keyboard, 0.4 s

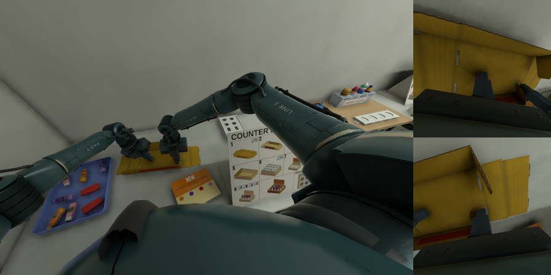R -138 546 371, 1 100 -1, 99 -1 12, 0. L -274 558 381, 33 94 6, 93 -33 13, 0. Base. Head -24 47. Camera 572, 0 73 68, 100 0 0

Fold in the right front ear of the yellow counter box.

R> a13 r40 s6
